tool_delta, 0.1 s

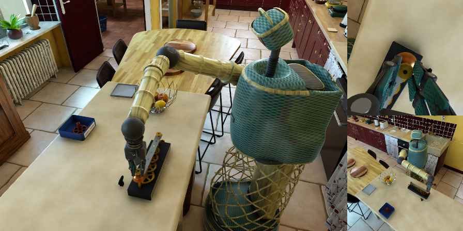R -155 860 734, 0 100 0, -100 0 7, 25. Base. Camera 1037, 0 61 79, 100 0 0

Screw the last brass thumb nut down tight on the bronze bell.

R500500499500500552475 B500500500
